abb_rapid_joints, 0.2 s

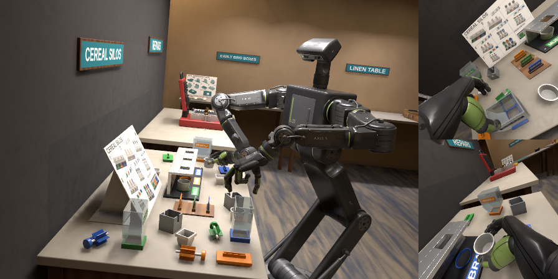R joints 81 28 -146 121 -135 115 74, 351 -338 72, 78 -38 -49, -43 -90 1, 48, tips 15 14 124, 24 78 125, 7 76 125, -10 42 56, -22 41 51. L joints 83 67 -90 97 83 -47 6, 535 314 180, 1 -1 -100, -90 43 -1, 68, tips 15 -5 124, 24 -88 125, 6 -88 125, -10 -40 66, -22 -39 59. Torso joints 425. Base. Camera 1151 1339 605, -41 -88 -22, -91 40 10
T_ROB_R: MoveAbsJ [80.8,28.1,-146.4,121.1,-135.5,115.3,74.2], vmax, fine, tool0;
T_ROB_R: g_MoveTo 47.6;
T_ROB_R: Set_thumb [15.3,14.4,124.4];
T_ROB_R: Set_index [24.0,77.9,125.5];
T_ROB_R: Set_middle [6.5,76.1,125.0];
T_ROB_R: Set_ring [-9.9,42.1,56.2];
T_ROB_R: Set_little [-21.8,41.4,51.1];
T_ROB_L: MoveAbsJ [83.2,66.7,-89.8,97.0,83.0,-46.8,6.3], vmax, fine, tool0;
T_ROB_L: g_MoveTo 67.5;
T_ROB_L: Set_thumb [15.0,-5.3,124.4];
T_ROB_L: Set_index [24.0,-87.9,125.4];
T_ROB_L: Set_middle [6.5,-87.7,125.2];
T_ROB_L: Set_ring [-9.8,-39.9,65.9];
T_ROB_L: Set_little [-21.7,-38.9,59.2];
Set_torso [424.7];
Set_base [0.0,0.0,0.0];

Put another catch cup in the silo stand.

T_ROB_R: MoveAbsJ [82.7,26.2,-146.9,116.1,-137.0,111.1,69.3], vmax, fine, tool0;
T_ROB_R: g_MoveTo 32.7;
T_ROB_R: Set_thumb [16.4,30.8,122.6];
T_ROB_R: Set_index [23.5,69.0,124.5];
T_ROB_R: Set_middle [6.3,68.1,123.2];
T_ROB_R: Set_ring [-10.7,42.8,55.5];
T_ROB_R: Set_little [-21.1,40.5,51.8];
T_ROB_L: MoveAbsJ [83.2,66.8,-89.8,97.1,82.9,-46.8,6.4], vmax, fine, tool0;
T_ROB_L: g_MoveTo 68.0;
T_ROB_L: Set_thumb [14.9,-5.7,124.4];
T_ROB_L: Set_index [23.9,-88.1,125.4];
T_ROB_L: Set_middle [6.4,-87.9,125.2];
T_ROB_L: Set_ring [-9.9,-40.6,65.4];
T_ROB_L: Set_little [-21.1,-39.2,59.0];
Set_base [-0.1,0.1,0.0];
